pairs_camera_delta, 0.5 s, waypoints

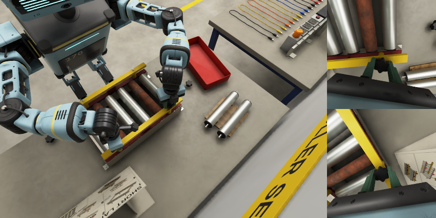R -189 142 793, -3 49 87, 41 80 -43, 33. L 28 -22 891, -2 49 87, 92 -32 20, 33. Base. Camera 1716, 3 -49 -87

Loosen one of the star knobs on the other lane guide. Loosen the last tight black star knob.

R: position x=+0 y=-1 z=-2 rotation rx=+1.6 ry=-27.0 rz=-48.4 grip=-10 | L: position x=+0 y=+0 z=-1 rotation rx=+1.1 ry=-27.1 rz=-48.4 grip=-10 | base forward=+0 left=+0 turn_left=+0.0
